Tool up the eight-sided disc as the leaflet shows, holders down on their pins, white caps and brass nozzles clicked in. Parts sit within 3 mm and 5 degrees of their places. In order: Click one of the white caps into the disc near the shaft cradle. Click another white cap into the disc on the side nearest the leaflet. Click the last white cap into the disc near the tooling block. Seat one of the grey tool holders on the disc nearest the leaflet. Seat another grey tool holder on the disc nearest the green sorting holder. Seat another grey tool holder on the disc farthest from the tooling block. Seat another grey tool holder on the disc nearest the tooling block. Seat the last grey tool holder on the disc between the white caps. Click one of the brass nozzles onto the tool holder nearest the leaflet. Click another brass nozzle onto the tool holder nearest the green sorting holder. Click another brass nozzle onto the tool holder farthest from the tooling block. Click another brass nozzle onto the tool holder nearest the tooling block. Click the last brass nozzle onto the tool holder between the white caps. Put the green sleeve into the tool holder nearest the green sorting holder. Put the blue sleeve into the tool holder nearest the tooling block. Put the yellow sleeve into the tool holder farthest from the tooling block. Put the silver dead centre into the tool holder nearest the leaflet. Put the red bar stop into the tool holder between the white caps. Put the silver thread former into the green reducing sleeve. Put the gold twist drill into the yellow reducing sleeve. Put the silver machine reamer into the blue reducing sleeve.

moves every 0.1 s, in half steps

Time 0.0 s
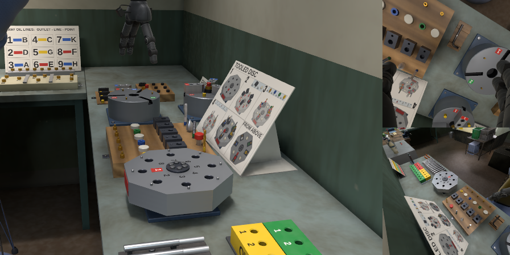C519 R457563624500600500438500579152t500408677i515590678m485590678e427462518

R497498500
hold
hold
R496496501
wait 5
R497498500t500501500i500499500m500499500
R496498498t500509500i500491500m500491500
R496500496t500512500i500488500m500488500
R497502494t500511500i500489500m500489500
R496506493500498500500t500509499i500490499m500490499
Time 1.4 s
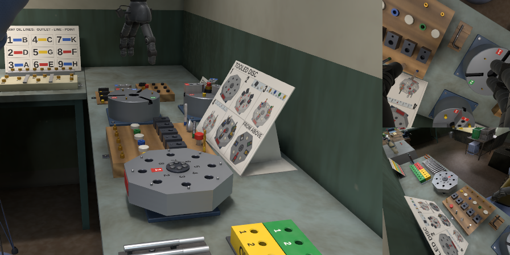C519 R457563623500600500438500579137t500420677i515579679m485579679e427463517

R495508491500496500500t500507500i500489500m500489500
R495510489500494500500t500506500i500489500m500489500
R496512487500494500500t500506500i500489500m500489500
R496514487500492500500t500507500i500489500m500489500
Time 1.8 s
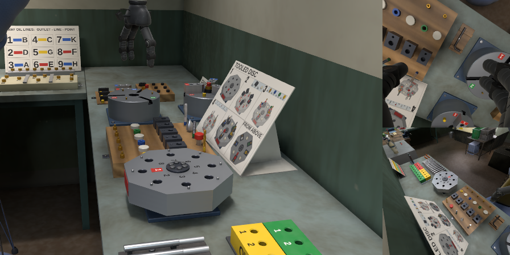C519 R457566621500600500435500576116t500428677i515566678m485566678e428464514

R495518486500490500500t500507500i500489500m500489500
R495520486500488500500t500508500i500489500m500489500
R495522486501486499500t500508500i500489500m500489500
R495524486500486497500t500509500i500488497m500488497
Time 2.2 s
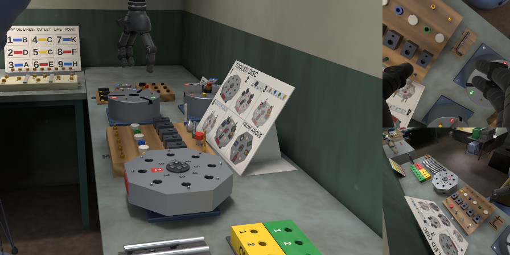C519 R457571618500600500429500570094t500437677i515553678m485553678e429467511

R495524486499486499500t500509500i500488492m500488492
R495524489500486500500t500509500i500488487m500488487
R495526489500486500500t500509500i500488485m500488485
R495526489500486500500t500510495i500489489m500489489
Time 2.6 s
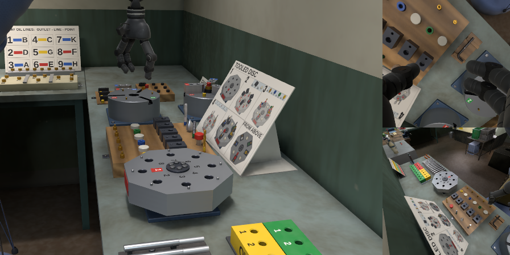C519 R456577615500600500422500563067t500447677i515537666m485537666e430469509

R495526489500486500500t500511490i500491494m500491494
R496526490500486500500t500512485i500498498m500498498
R496526490500486500500t500512486i500497500m500497500e516524488
R496526490500488500500t500510491i500498500m500498500
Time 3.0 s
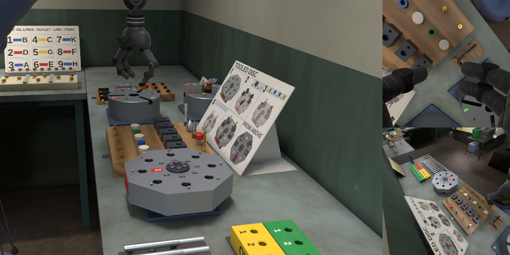C519 R456583613500600500416500554045t500463663i515530660m485530660e432472507

R496528490500488500500t500508496
R495526491500488500500t500499503i500498499m500498499
R495526494500488500500t500504501i500492497m500492497
R496526496500490500500t500500499i500499500m500499500
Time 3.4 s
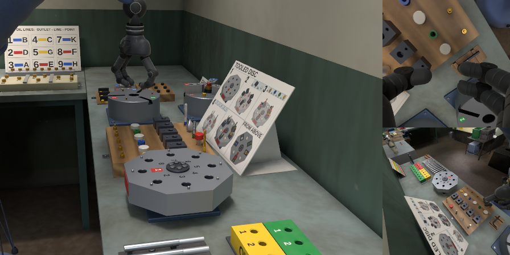C519 R456590611500600500411500546036t500467661i515526659m485526659e434475506

R496528496500490500500t500504498i500501501m500501501
R496528493501492499500
R496528493501492499500
R497526494500492500500i500501500m500501500
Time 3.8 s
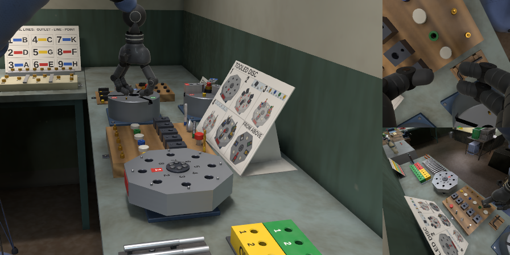C519 R455596609500600500408500540033t500471659i515527660m485527660e436478505

R497528497500494500500t500500499
R496528498500494500500
R494526497
R497524497500496500500
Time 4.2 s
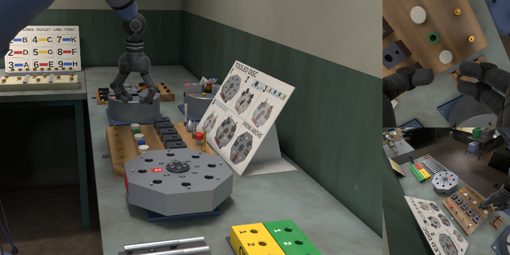C519 R455603609500600500407500536034t500471658i515527660m485527660e439481506

R499524499e516522496
R497522500e516520499
R497518500e513516499
R496514501
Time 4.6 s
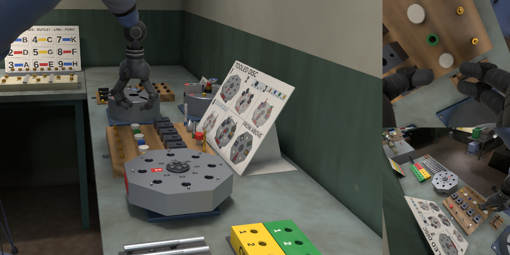C519 R456608608499600500406499535034t500471658i515527660m485527660e441483507

R496512501
R497510500
R497506500
R497504500
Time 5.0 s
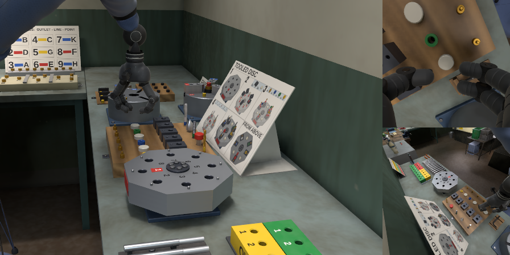C519 R455611608499600500406499535034t500471658i515527660m485527660e442484507

hold
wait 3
R497496500
R496494501
hold
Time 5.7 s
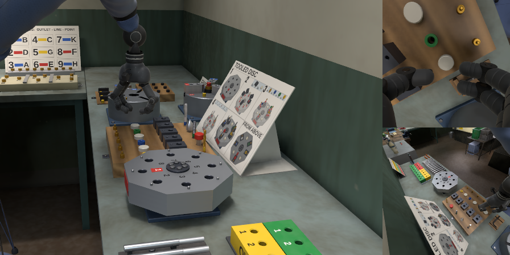C519 R455611608499600500406499535034t500471658i515527660m485527660e442484507

hold
hold
R499518499
R500538497
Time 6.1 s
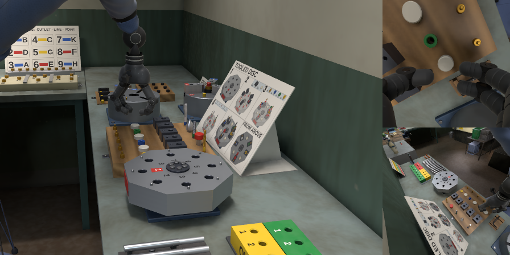C519 R455614608499600500406499535034t500471658i515527660m485527660e443485508

R500544497
R497538500
R496528501
R497522500
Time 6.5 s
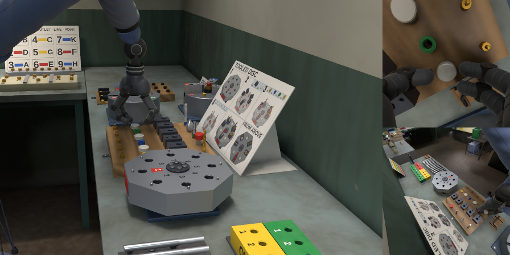C519 R455622608499600500406499535034t500471658i515527660m485527660e446488510

R497516500
R497512500
hold
hold
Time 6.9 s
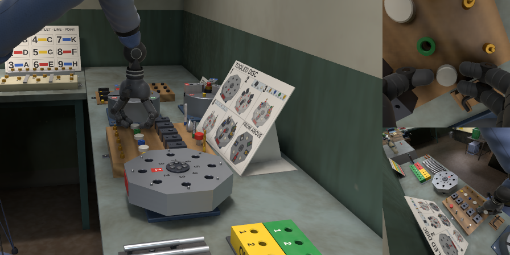C519 R455625608499600500406500535034t500471658i515527660m485527660e447490510

hold
Rt500505500i500495500m500495500
R499498501
Ri500495500m500495500
Rt500503500i500495500m500495500
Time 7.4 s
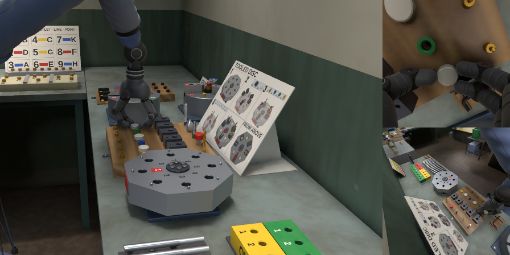C519 R456625608499600500406499535025t500476658i515523660m485523660e447490510

Ri500495500m500495500
Rt500497500i500495500m500500499
Rt500501499i500498499m500498499
R499498501t500508496i500495497m500494497
Rt500511495i500494496m500492496
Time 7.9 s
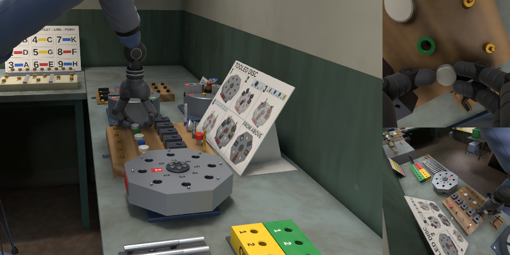C519 R456625608499600500406499535022t500475658i515520660m485521660e447490510

Rt500508496m500493497
R497488500t500508496i500493496m500492496
R497472500e493500487
R499456496e487494477
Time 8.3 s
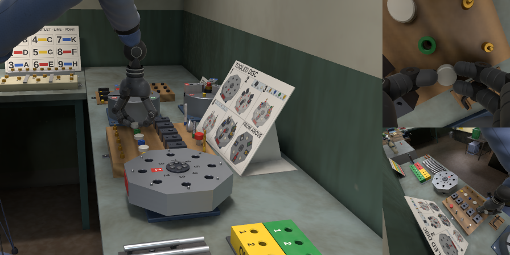C519 R456622608499600500406499535022t500477657i515520660m485521660e447489509

R502442487e478490465
R507438463
R513444432499498499500t500509496i500492496m500491496
R517456410t500510495i500491495m500490495
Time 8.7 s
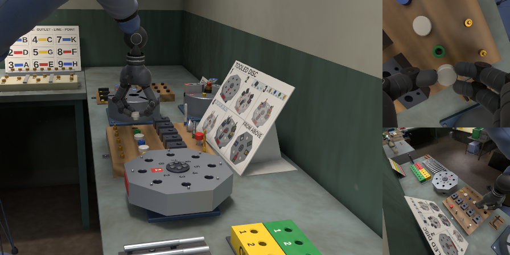C519 R458611600500600500406500535021t500477657i515520660m485521660e440488497

R520466402t500511494i500490494m500489494
R521474400t500512494i500489494m500488494e466556397
R521480397e466564403
R520486404
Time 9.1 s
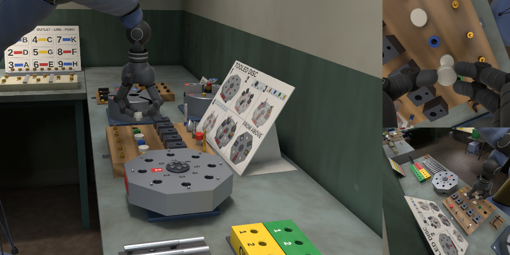C519 R463605578500600501406499534021t500477657i515520660m485521660e432499475

R516488421
R513490432
R513492435e472528455
R513492435e463508461
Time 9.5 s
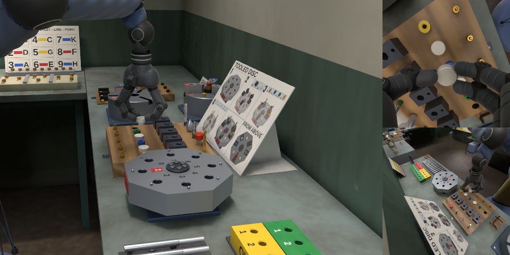C519 R466603562500600501406499535021t500477658i515520660m485521660e425509462

R510492435e454488466
R512492434e447468473
R515492425t500510496i500490495m500489495e434448477
R518492417t500512495i500489494m500488494e423428485
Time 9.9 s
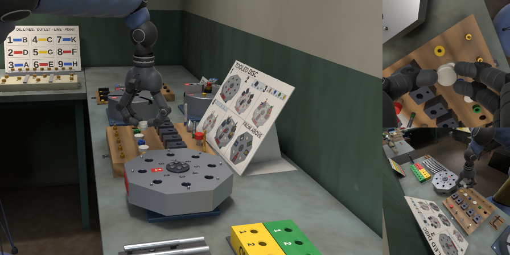C519 R470602547500600500406499535021t500477658i515520660m485521660e414503456

R518494409e415410497
R520494402t500512494e413398513
R521494397e426424509
R523494396e445468491
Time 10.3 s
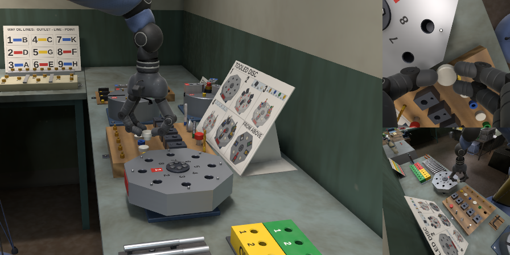C519 R475602527499600500406499535021t500477658i515520660m485521660e396484457

R524498395e460494480
R523500393t500511495e467500482
R521500397t500512494e474500486
R521500400e480500491
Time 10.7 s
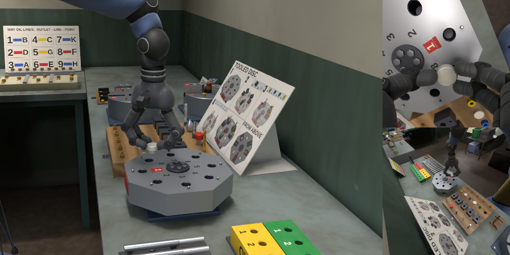C519 R480602503500600501406499535021t500477658i515520660m485521660e388482453

R521504400m500488493
R520508402
R516512424
R508516454
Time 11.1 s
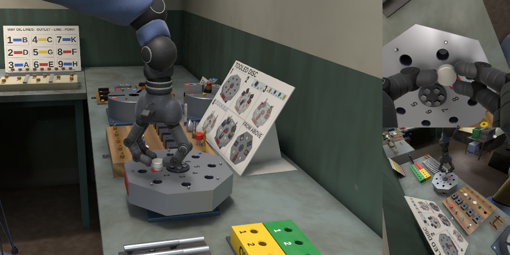C519 R485604483500600501406499535021t500477658i515520660m485521660e385483452

R502514482
R499504496t500508497i500492496m500491495
Rt500507497
hold
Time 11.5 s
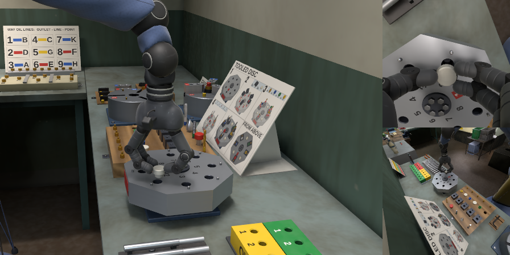C519 R485606481500600500406500535021t500477658i515520660m485521660e385483451

hold
R494500497
R493502493
R493500493
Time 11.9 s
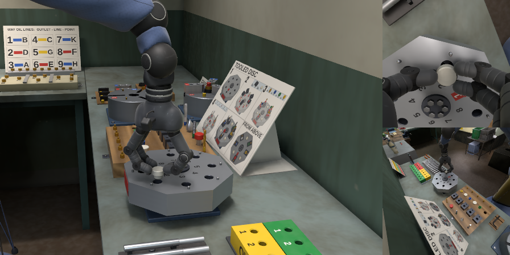C519 R485607480500600500406500535021t500477658i515520660m485521660e384483451

hold
hold
R496500501
R496504501
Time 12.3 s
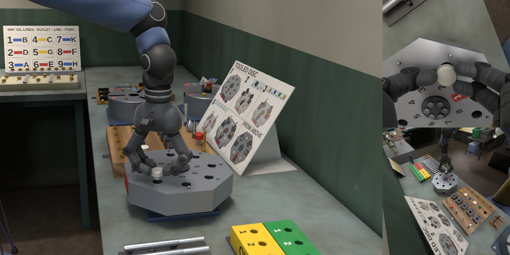C519 R485607479500600500406500535021t500477658i515520660m485521660e384483451

R497506500
R497506500
R499510501
R499512501
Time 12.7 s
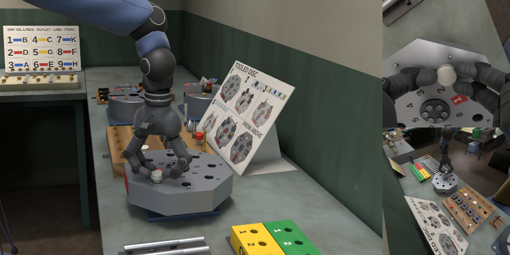C519 R485610480500600500406500535021t500477658i515520660m485521660e385485450

R497516500
R499524501t500509497m500490495
R499524501t500507497m500491495
R497530503t500509497m500490496
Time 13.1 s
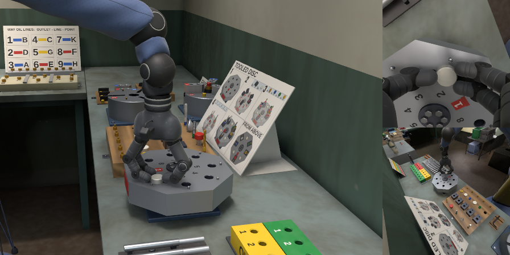C519 R484612479500600500406500535022t500476657i515520659m485521659e386486450

R499530501t500511495i500491496
R499522501t500513495i500490496m500489496
R499510501
R499498501
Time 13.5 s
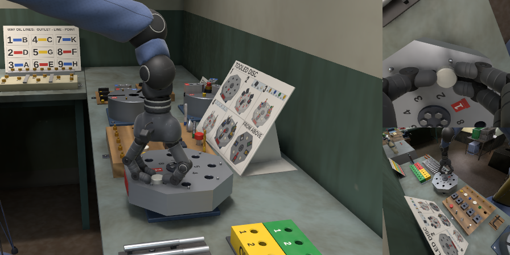C519 R484613479500600500406500535022t500476656i515520658m485521658e386487449

R497490503
R497484503
Rt500511496
Rt500511495
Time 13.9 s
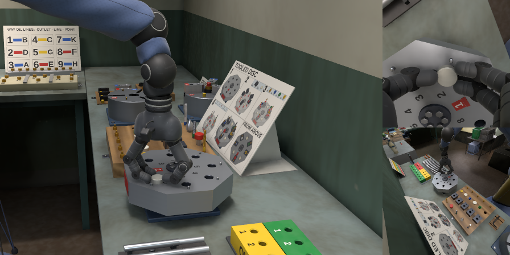C519 R485612479500600500406500535021t500477657i515520660m485521660e386486450

Rt500512494i500488493m500487493
hold
Rt500509495i500491495m500491495
Rt500503499i500497499m500497499
Rt500499500i500501500m500501500
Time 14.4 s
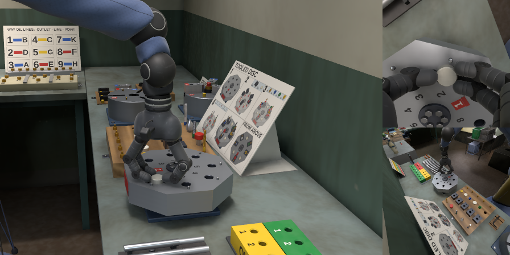C519 R485612479500600500406500535022t500476658i515520660m485521660e385486450

R497490503t500498500i500503500m500503500
Rt500496500i500504500m500504500
Rt500495500i500505500m500505500
Ri500506500m500505500
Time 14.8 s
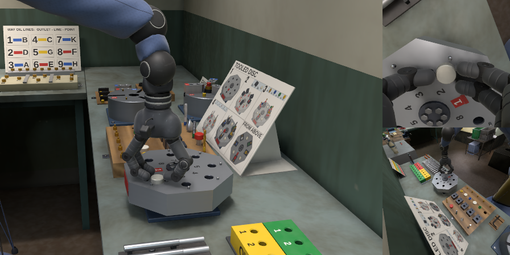C519 R485611480500600500406500535030t500472658i515524660m485525660e385485450

Ri500504500m500503500
Rt500499501
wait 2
R497496500
R499492501
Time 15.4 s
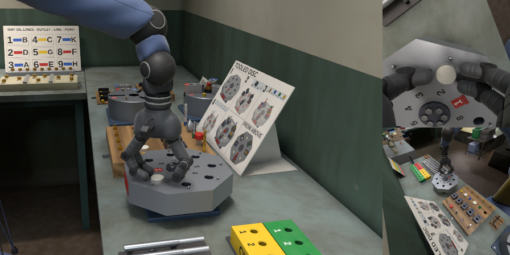C519 R485611480500600500406500535034t500471659i515527660m485527660e385485450

R497480508
R492470521
R486470549
R479478580
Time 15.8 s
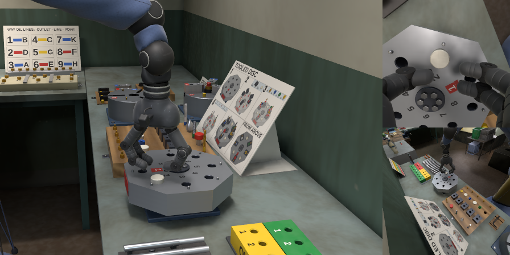C519 R483606487500600500406500535034t500471659i515527660m485527660e384483451

R477486598
R476490603
R476494603
R474498604
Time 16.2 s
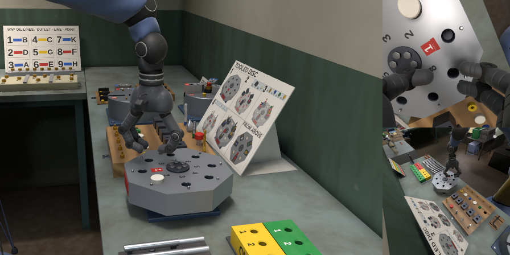C519 R478605509500600499406501535034t500471659i515527660m485527660e389484453

R474500604
R476500603
R476502603
R476504603e553512524
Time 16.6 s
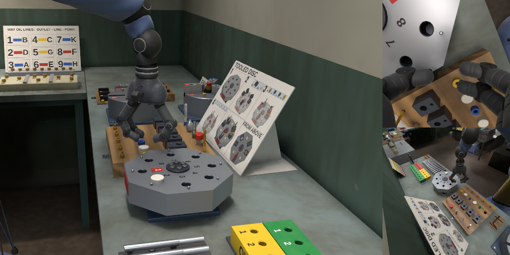C519 R473606531500600499406501535034t500471659i515527660m485527660e399486457

R476506603e554510528
R474508604e558510533
R476510603e560508537
R477512601e559502546
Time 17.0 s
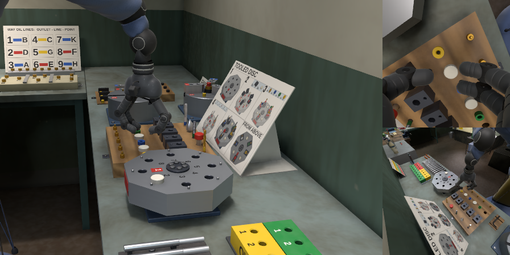C519 R468608553500600499406501535034t500471659i515527660m485527660e411486466

R477516601e559498554
R477520601e559496560
R476526597e558496564
R478532590e555498564
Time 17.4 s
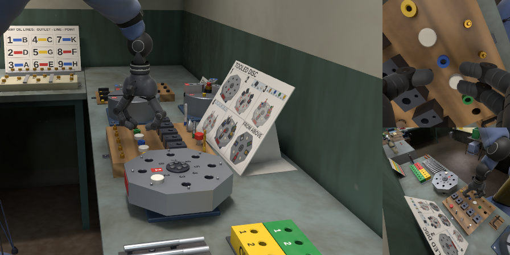C519 R464614574500600498406501535034t500471659i515527660m485527660e424482481

R484540567e549508552
R490548545e544520532
R495540521e531524512
R496528507e517522498
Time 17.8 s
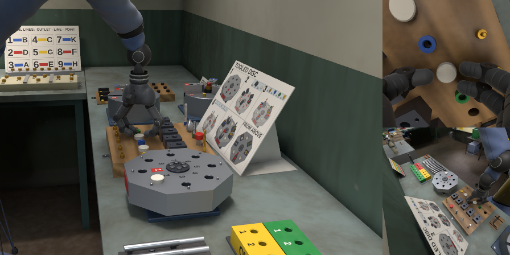C519 R462623583500600499406500534034t500471659i515527660m485527660e433484492

R497512500e507514493
hold
hold
hold
Rt500505500i500496500m500496500
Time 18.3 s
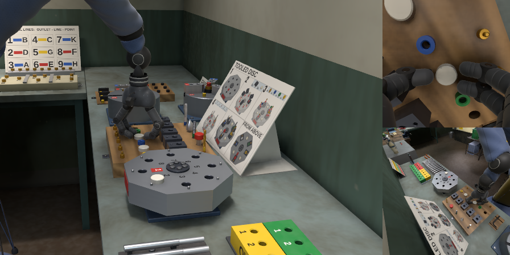C519 R462625583500600500406500534034t500471659i515527660m485527660e434485492

Rt500506500i500495500m500495500
Rt500506500i500495500m500495500
Ri500495500m500495500
R499498501t500498500i500495500m500495500
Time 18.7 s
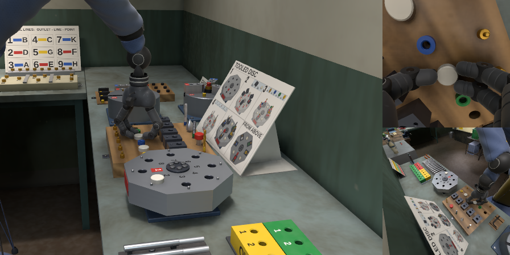C519 R462625583500600500406500534024t500476659i515522661m485522660e434485492

Ri500499500m500495500
Rt500501499i500498499m500499499
Rt500509496i500495497m500496497
Rt500512495i500492496m500494496
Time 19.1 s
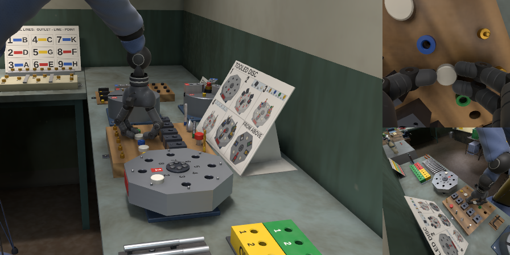C519 R462625583500600500406500534022t500476658i515521660m485520660e434485492

Rt500510495
R497496500t500510496i500490496m500491497
R497482500m500491496
R499466499
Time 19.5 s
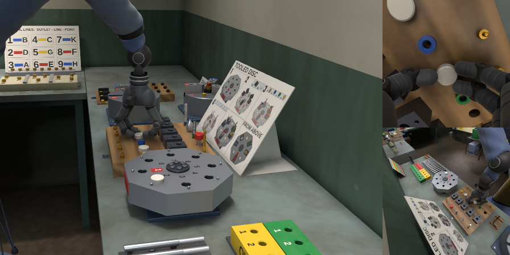C519 R462623583500600500406500534021t500477658i515521661m485520660e433484491

R503446494
R508436485
R525436463500502500500
R543444438t500511495i500489495m500490495
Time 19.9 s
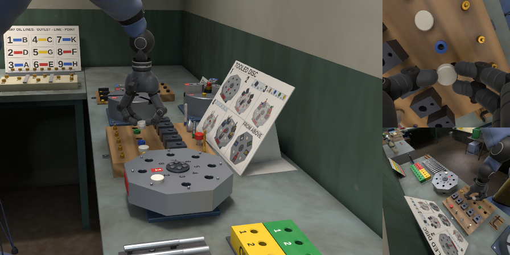C519 R466610577500600500406500535021t500477658i515521661m485520660e426481486

R553456422500502500500t500513494i500488494m500489494
R558466415t500514493i500487493m500487493
R559474414497504500500
R560480415
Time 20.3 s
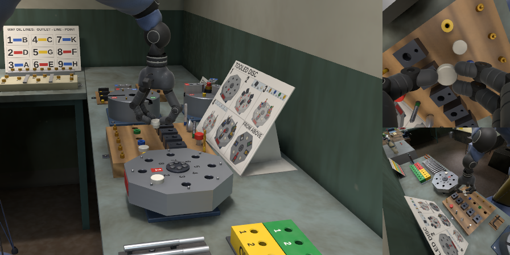C519 R479604559499600501407499537021t500477658i515521661m485520660e418483474

R559484414497504500500
R561488413e484504480
R562492411497502497500e488502487
R562494411497504497500
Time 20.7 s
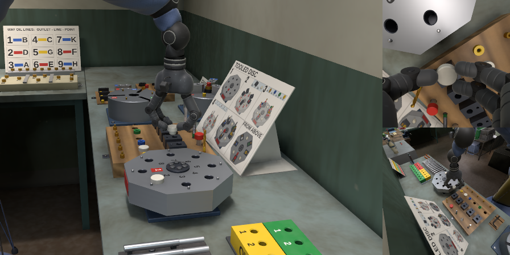C519 R493602540500600501408499539021t500477658i515521661m485520660e414484469

R561496410
R561498410
R562500411499502499500
R561502413499504499500
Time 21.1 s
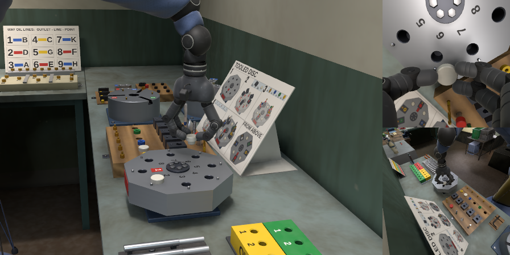C519 R506602521499600501409499541021t500477658i515521661m485520660e413486467

R559506414496504498500
R556508417
R541514439497502497500
R524520464
